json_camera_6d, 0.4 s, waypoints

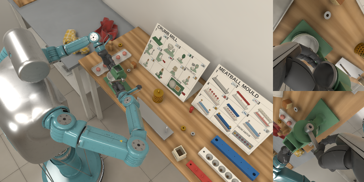R -133 -61 1354, -57 -78 25, -8 35 93, 0, tips 32 78 94, 28 110 121, 5 40 64. L -131 -132 1479, 55 70 -46, -1 -54 -84, 61, tips 15 -9 124, 24 -85 126, 7 -85 125. Base. Camera 2150, 1 -56 -83
{"right": {"position": [-0.133, -0.061, 1.354], "rotation": [0.818, -0.512, 0.260, -0.078, 0.349, 0.934], "gripper": 0.000, "thumb": [0.032, 0.078, 0.094], "index": [0.028, 0.110, 0.121], "middle": [0.005, 0.040, 0.064]}, "left": {"position": [-0.131, -0.132, 1.479], "rotation": [0.838, -0.464, 0.287, -0.012, -0.541, -0.841], "gripper": 0.061, "thumb": [0.015, -0.009, 0.124], "index": [0.024, -0.085, 0.126], "middle": [0.007, -0.085, 0.125]}, "base": [0.000, 0.000, 0.000]}

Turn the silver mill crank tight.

{"right": {"position": [-0.132, -0.068, 1.346], "rotation": [0.818, -0.512, 0.260, -0.078, 0.349, 0.934], "gripper": 0.000, "thumb": [0.033, 0.078, 0.095], "index": [0.029, 0.108, 0.122], "middle": [0.005, 0.040, 0.064]}, "left": {"position": [-0.131, -0.132, 1.479], "rotation": [0.838, -0.465, 0.287, -0.012, -0.540, -0.842], "gripper": 0.046, "thumb": [0.016, -0.026, 0.123], "index": [0.023, -0.076, 0.125], "middle": [0.006, -0.077, 0.124]}, "base": [0.000, 0.000, 0.000]}
